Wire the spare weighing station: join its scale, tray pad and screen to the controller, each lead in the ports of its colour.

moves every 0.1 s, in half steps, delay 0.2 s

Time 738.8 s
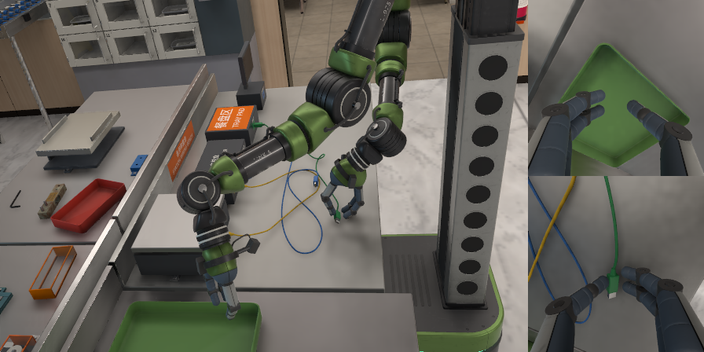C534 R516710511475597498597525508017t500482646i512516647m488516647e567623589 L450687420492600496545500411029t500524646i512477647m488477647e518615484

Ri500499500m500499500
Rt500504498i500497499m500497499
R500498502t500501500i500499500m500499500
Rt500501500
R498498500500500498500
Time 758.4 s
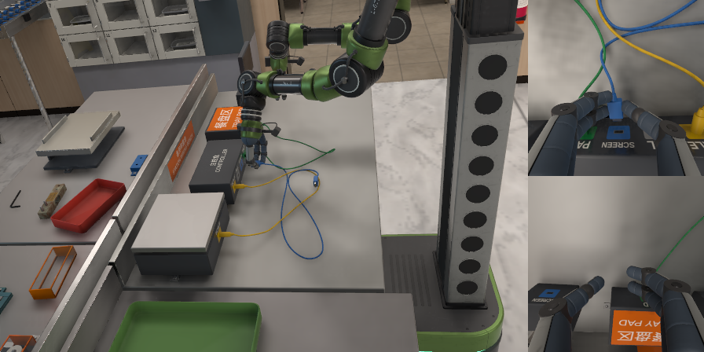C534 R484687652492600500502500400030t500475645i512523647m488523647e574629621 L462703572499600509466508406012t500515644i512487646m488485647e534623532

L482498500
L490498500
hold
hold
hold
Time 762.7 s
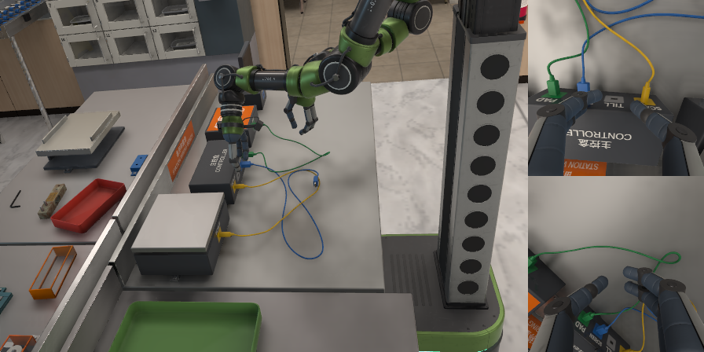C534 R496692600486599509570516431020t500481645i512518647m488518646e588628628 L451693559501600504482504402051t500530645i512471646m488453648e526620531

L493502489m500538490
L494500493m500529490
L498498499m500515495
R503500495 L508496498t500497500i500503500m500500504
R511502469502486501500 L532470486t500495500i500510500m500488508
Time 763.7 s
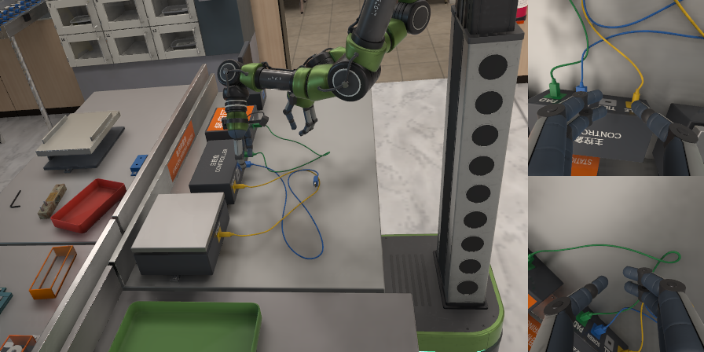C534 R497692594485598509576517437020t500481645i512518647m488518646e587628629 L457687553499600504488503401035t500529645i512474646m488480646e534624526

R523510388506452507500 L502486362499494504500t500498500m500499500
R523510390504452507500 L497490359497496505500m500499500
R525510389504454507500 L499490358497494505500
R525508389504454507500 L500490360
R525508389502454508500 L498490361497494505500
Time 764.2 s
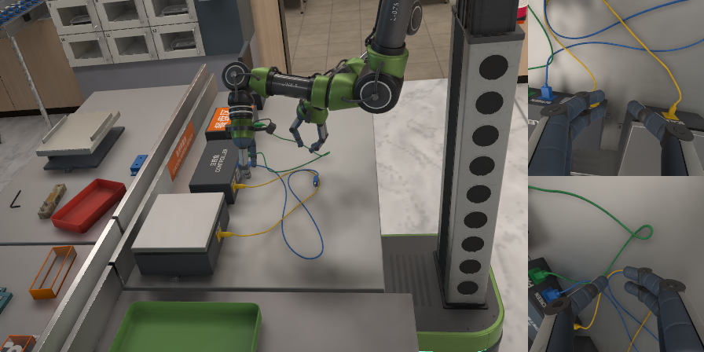C534 R501695571477597507591524467020t500481645i512518647m488518646e581628629 L460681527497600503492503400030t500524645i512477646m488478646e545627516

R524508394502454508500 L498490361497494505500
R519506424501466504500 L498490361497494505500
R513502458 L498490361497494505500
R505502486 L498490361495494503500
R501500498498498500500 L498490361495494503500
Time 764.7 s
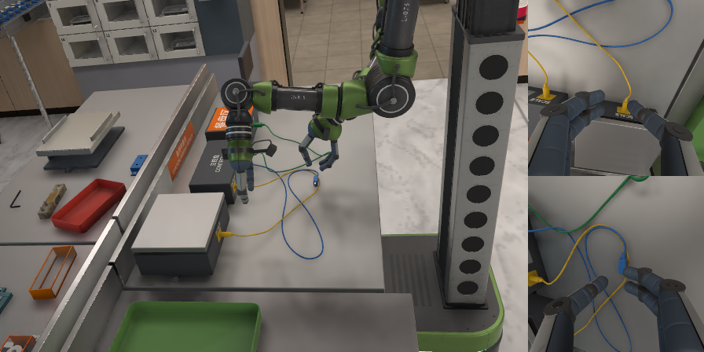C534 R506696549471596501596529498020t500481645i512518647m488518646e577629623 L459679498494600502496502400030t500524645i512477646m488477647e549628512

L498490363495494503500
L497490367497494505500
L499492402
hold
L502496481
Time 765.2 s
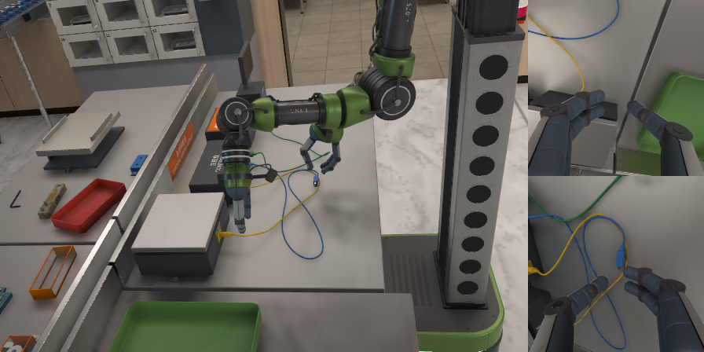C534 R506697547470596500596530500020t500481645i512518647m488518646e576629622 L458677469492600500500500400030t500524645i512477646m488477647e546628508

hold
hold
hold
hold
hold
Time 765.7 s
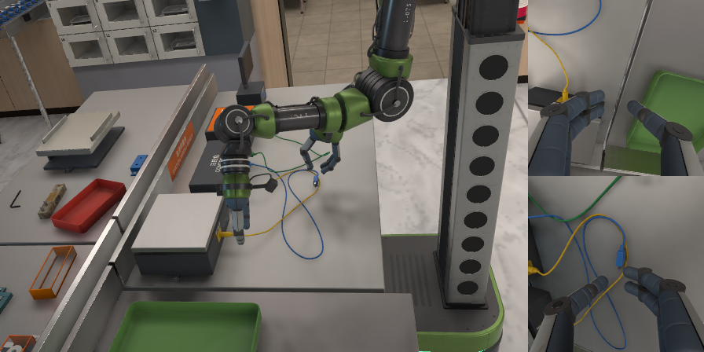C534 R506697547470596500596530500020t500481645i512518647m488518646e576629622 L458677462491600500501500400030t500524645i512477646m488477647e545627507

R503500503 L501498504
hold
hold
R502498501
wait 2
R495508505500506490500t500494500i500506500m500506500
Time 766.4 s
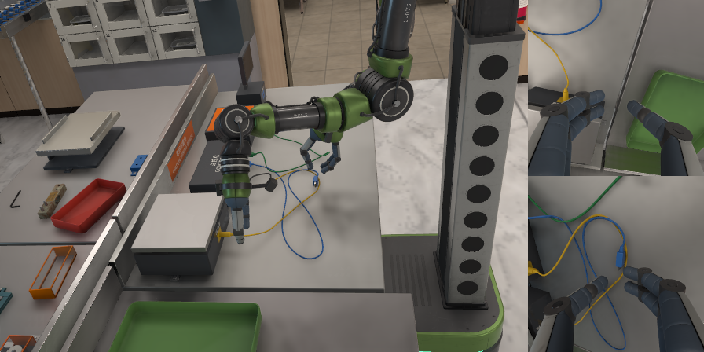C534 R506697547470596500596530500020t500481645i512518647m488518646e576629623 L458677462491600500501500400030t500524645i512477646m488477647e545627507

R488518511499512478500
R483528516499518469500
R482530519498520466500 L502498501
R482530519496522466500
R483530516497520468500
R489538513496514476500
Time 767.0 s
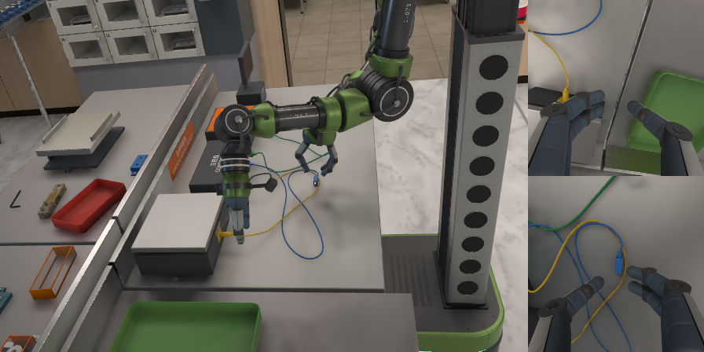C534 R504701549485599501598515492032t500475645i512523647m488524647e574629619 L458677462491600500501500400030t500524645i512477646m488477647e545627507

R492544508
R487536507
R475518506
R467506508
R467496508
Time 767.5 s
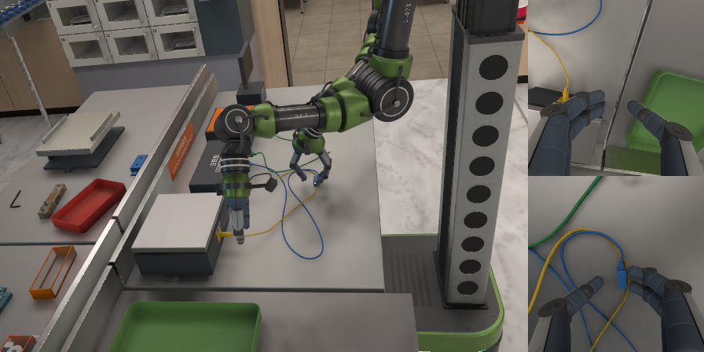C534 R501709551500600500599500483032t500475645i512524647m488524647e570628613 L458677462491600500501500400030t500524645i512477646m488477647e545627507

R479482505
R492466502500500502500t500504500i500496500m500496500
R508464498503490512500t500505500i500495500m500495500
R519472493503480522500t500505500i500495500
R524480490503472530500t500501500i500499500m500499500
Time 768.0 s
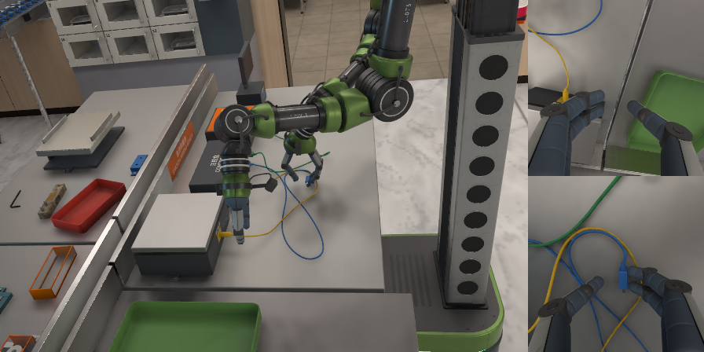C534 R496707552500600500599500483031t500475645i512524647m488524647e568628612 L458677462491600500501500400030t500524645i512477646m488477647e545627507

R526484488502470534500t500506498i500496499m500496499
R524484488500470535500t500502500i500498500m500498500
R524488488500470533500t500506498i500495499m500495499
R517492494497478523500t500498501i500501500m500501500
Rt500498501i500501501m500500501
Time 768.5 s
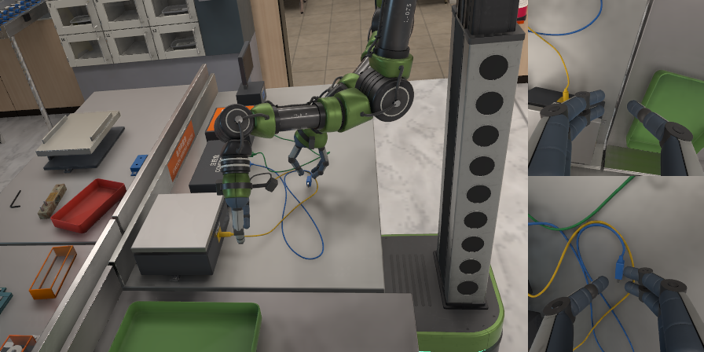C534 R499703550481598500598519500019t500482645i512518646m488518646e574629619 L458677462491600500501500400030t500524645i512477646m488477647e545627507

R504496499m500501501
R502498500500500502500
hold
hold
hold
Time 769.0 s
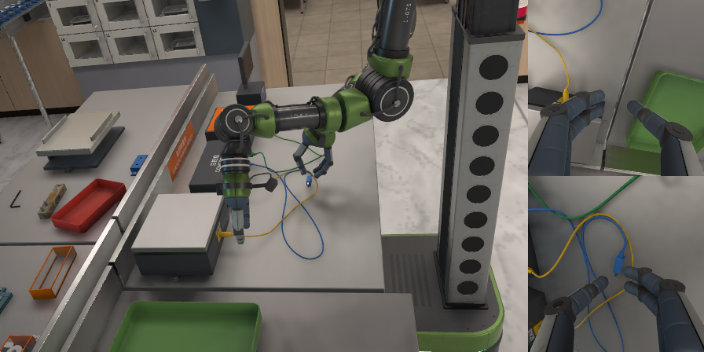C534 R501702549471596497595529509020t500481646i512518647m488518647e577629623 L458677462491600500501500400030t500524645i512477646m488477647e545627507

R510510514498502492500
R514522525497504486500
R514530525497504486500
R508530517
R504526507
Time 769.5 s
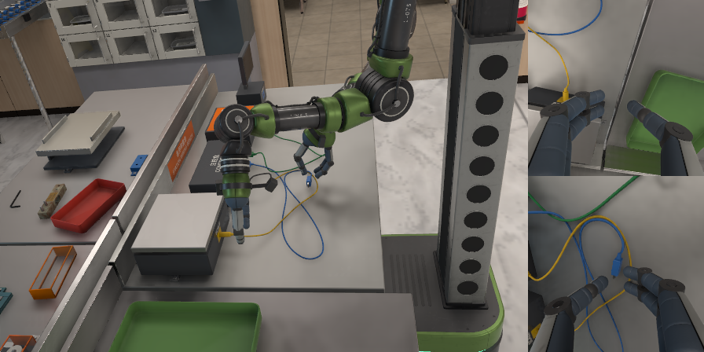C534 R502703550474596497596526508020t500481646i512518647m488518647e577629624 L458677462491600500501500400030t500524645i512477646m488477647e545627507

R500520502
R496512501
R494506501
R491504504500500498500
R489504505499500496500
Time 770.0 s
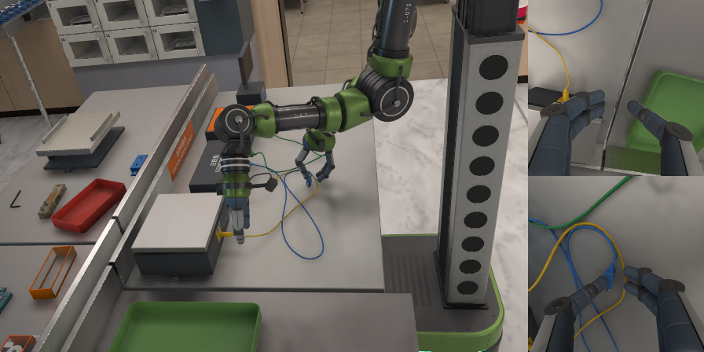C534 R502708552477597497597523507019t500481645i512518647m488518647e577629623 L458677462491600500501500400030t500524645i512477646m488477647e545627507

R489506505
R489506505
R491508504501500504500
R492508502503500512500t500501500i500498500m500499500
R494508501501500514500t500505499i500495499m500496499
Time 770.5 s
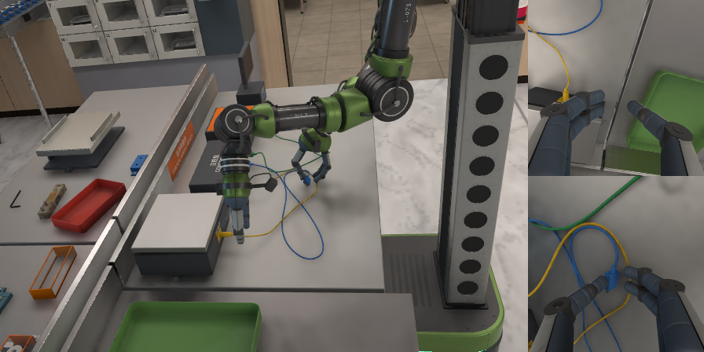C534 R500708553478598496597522507021t500480646i512518647m488518647e577629622 L458677462491600500501500400030t500524645i512477646m488477647e545627507

R498504500501500512500t500507498i500494498m500495498
R499502502500500508500t500507498i500494498m500494498
R499502502500500502500t500499500i500502500m500501500
R497502503502500489500t500497501i500503501
R492504502502500475500t500496501i500504501m500503501
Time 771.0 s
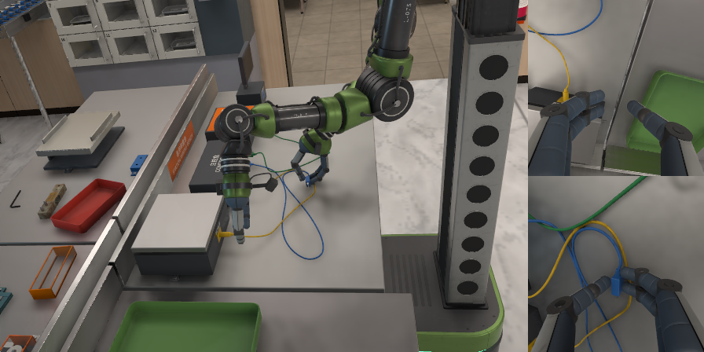C534 R498710553471596497596529507011t500485644i512513646m488514645e576629622 L458677462491600500501500400030t500524645i512477646m488477647e545627507

R490506502503500462500t500498501m500503501
R488508503504500458500i500504502
R488510503504500456500m500503501
R490510502503500460500t500504500i500499501m500498501
R495508503501498471500t500505500i500496501m500496501
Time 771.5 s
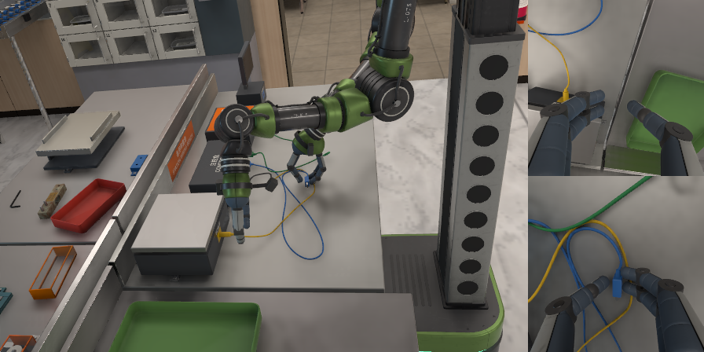C534 R497710553488599499599512507016t500482645i512515646m488516646e573629618 L458677462491600500501500400030t500524645i512477646m488477647e545627507

Rt500505500i500495500m500495500
Rt500504500i500494499m500494499
R507504504t500504500i500494499m500494499
R507492504t500499501i500499500m500497500
R507474504t500505498i500495498m500495498
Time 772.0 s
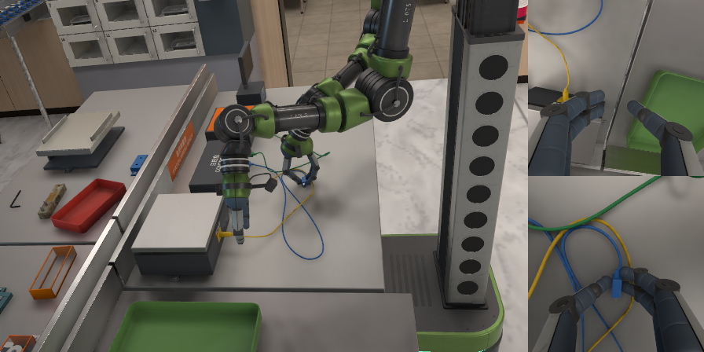C534 R495711553506600500600494508009t500486645i512513647m488513647e568628613 L458677462491600500501500400030t500524645i512477646m488477647e545627507

R505436503t500511495i500491496m500491496
R502408500t500516493i500487495m500488495
R502420501m500488495
hold
hold
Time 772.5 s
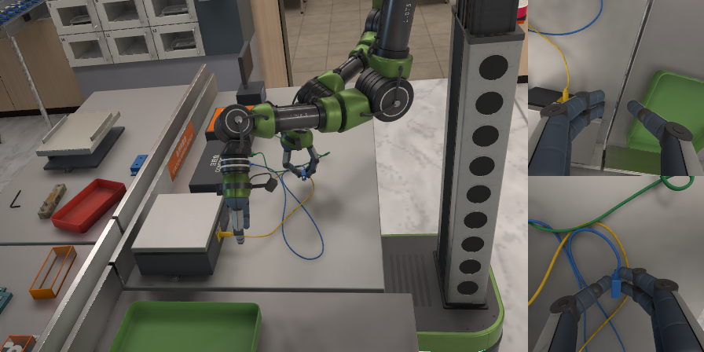C534 R496703553506600500599494508006t500488645i512511646m488511647e570628615 L458677462491600500501500400030t500524645i512477646m488477647e545627507

hold
hold
R500486545500524500500
R499476591500548500500
R498470630500566500500
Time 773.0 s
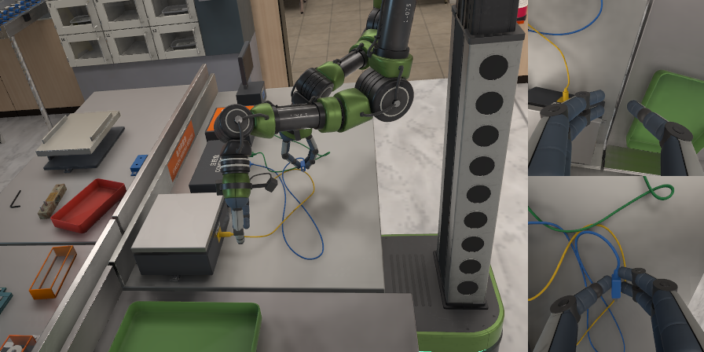C534 R496697554507600500599493507006t500488645i512511647m488511647e570628615 L458677462491600500501500400030t500524645i512477646m488477647e545627507

R501476642500572500500
R502484646502574500500
R503492645502574500500
R503498645502574500500
R503502645502574500500
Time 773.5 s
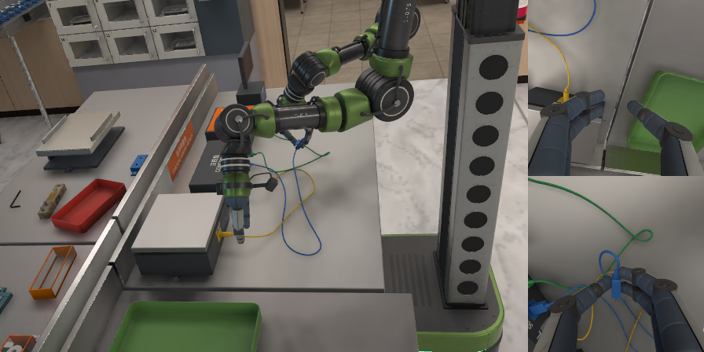C534 R495693579507600497592493462006t500488645i512511647m488511647e578629623 L458676462491600500501500400030t500524645i512477646m488477647e545627507

R504504647502574500500
R506504647502574500500
R504504647502574501500
R504504647502576500500
R503504645504574499500
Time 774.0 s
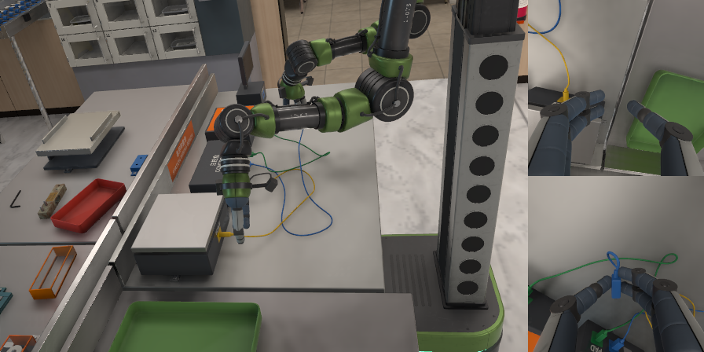C534 R495693609505600493561492421006t500488645i512511647m488511647e586628624 L458677462491600500501500400030t500524645i512477646m488477647e545627507

R505504645504574499500
R505504645504574499500
R504504647502574500500
R504506647502574500500
R503510645502574500500
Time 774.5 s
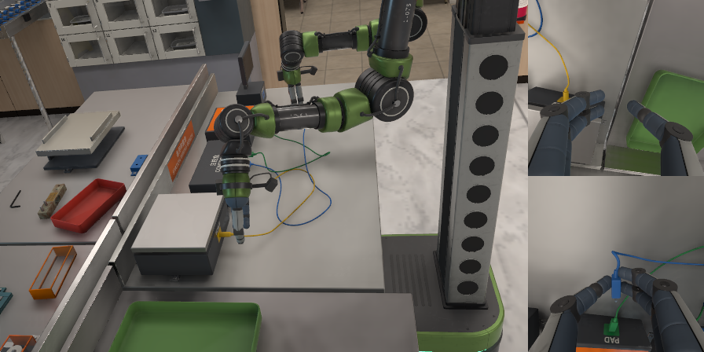C534 R496694639501600493512492401006t500488645i512511647m488511647e584628621 L458677462491600500501500400030t500524645i512477646m488477647e545627507

R508524640502574500500
R510542631502572500500
R513566606502560500500
R512580575502544500500
R508572541502526500500
